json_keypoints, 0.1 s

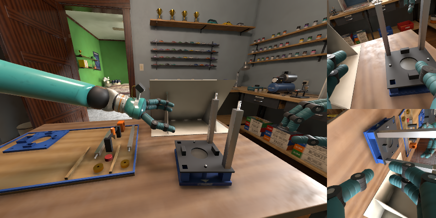R 515 -187 159, 3 81 -59, 2 59 81, 22, tips 0 -20 146, 12 19 146, -12 19 146. L 532 128 151, 37 -88 -29, -92 -30 -26, 105, tips 0 62 146, 12 -60 147, -12 -60 147. Base. Head 19 17. Camera 196 31 286, 90 32 -30, 33 -94 0
{"right": {"points": [511.4, -284.2, 229.7, 514.9, -199.5, 142.2, 515.8, -174.8, 176.3], "thumb": [0.0, -20.4, 145.6], "index": [11.5, 18.9, 146.5], "middle": [-11.5, 18.9, 146.5]}, "left": {"points": [488.1, 233.7, 185.6, 475.0, 109.1, 134.7, 589.3, 145.9, 167.7], "thumb": [0.0, 61.5, 145.8], "index": [11.5, -60.2, 146.6], "middle": [-11.5, -59.9, 146.7]}, "base": [0.0, 0.0, 0.000], "head": [0.339, 0.301]}

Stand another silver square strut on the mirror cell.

{"right": {"points": [511.4, -284.3, 229.6, 515.0, -199.6, 142.1, 515.9, -174.9, 176.0], "thumb": [0.0, -20.5, 144.9], "index": [11.5, 18.8, 146.2], "middle": [-11.5, 18.8, 146.2]}, "left": {"points": [480.9, 271.6, 202.2, 463.2, 163.0, 123.2, 577.7, 182.0, 171.4], "thumb": [0.0, 61.9, 145.6], "index": [11.5, -60.9, 146.8], "middle": [-11.5, -60.6, 146.6]}, "base": [0.0, 0.1, 0.000]}
